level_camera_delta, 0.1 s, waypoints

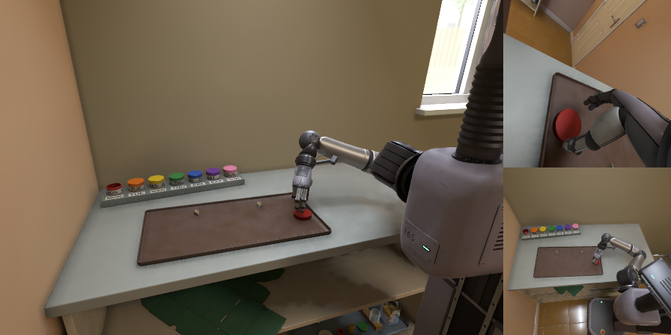R 163 410 785, 0 100 0, -39 0 -92, 67, tips 13 0 105, 20 78 106, 5 79 105, -9 34 55. Base. Camera 461, 0 35 94, 100 0 0

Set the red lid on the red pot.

R500526500500500500499i500500500m500500500r500500500 B500500500
